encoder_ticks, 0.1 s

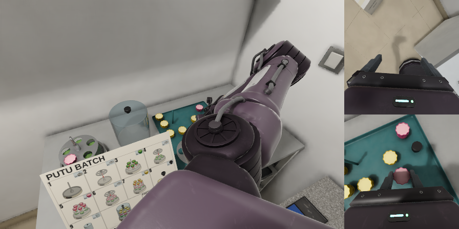R joints 70 107 -134 87 -4 -13 -47, 183 -729 55, 26 -46 -85, -88 -48 0, 45. L joints 22 2 15 76 -55 -93 40, 557 263 85, 10 0 -99, 0 -100 0, 110. Torso joints 857. Base. Head -66 45. Camera 87 -78 751, 28 -65 -71, -92 -40 0
2848,3266,523,3033,2004,1896,1509,45,2299,2071,2219,2907,1417,995,2508,110,857,0,0,2048,1294,2556

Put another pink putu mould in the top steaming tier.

2827,3343,649,3107,1909,1881,1468,39,2296,2067,2220,2915,1436,990,2488,110,855,0,0,2048,1295,2556
